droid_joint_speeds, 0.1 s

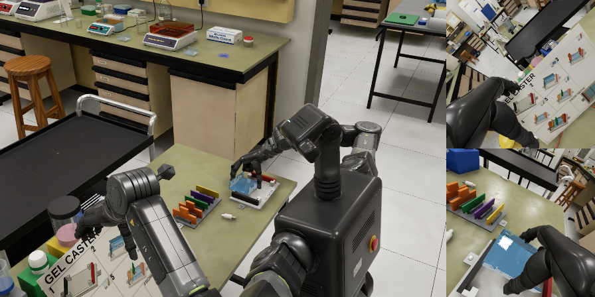R joints 70 77 -60 127 70 -56 49, 453 -244 44, -4 28 -96, 99 15 1, 91, tips 15 -6 124, 24 100 126, 6 100 126, -10 40 66, -21 39 60. L joints 49 117 0 107 116 -84 16, 339 437 334, 0 0 -100, -100 0 0, 96, tips 15 12 123, 21 -106 124, 4 -106 125, -13 -107 122, -28 -104 102. Torso joints 173. Base. Camera -233 829 975, 50 -68 -53, -80 -60 1

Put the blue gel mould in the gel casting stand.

[0.00, 0.00, 0.00, 0.00, 0.00, 0.00, 0.00, 0.13, 0.000, 0.020, 0.000, 0.000, -0.020, 0.000, 0.000, -0.020, 0.000, 0.000, 0.000, 0.000, 0.000, 0.000, 0.000, 0.00, 0.00, 0.00, 0.00, 0.00, 0.00, 0.00, 0.00, 0.000, 0.000, 0.000, 0.000, 0.000, 0.000, 0.000, 0.000, 0.000, 0.000, 0.000, 0.000, 0.000, 0.000, 0.000, 0.000, 0.000, 0.000, 0.00]
